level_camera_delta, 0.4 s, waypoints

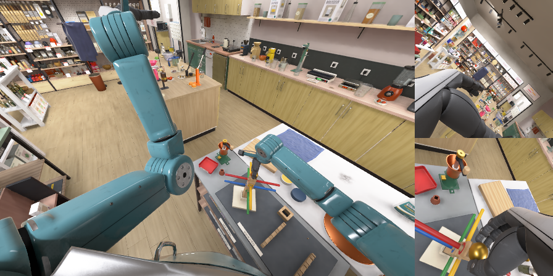R 219 564 354, -8 95 -31, 40 31 86, 31, tips 15 21 124, 24 66 126, 5 68 125. L -194 17 505, 27 -5 96, 96 0 -27, 96, tips 15 12 123, 21 -106 124, 4 -106 125. Base. Camera 853, 0 69 72, 100 0 0

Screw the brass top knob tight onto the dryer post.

R497500500500405500513t500496500i499511500m501509500 L500501500t500500500 B500500500
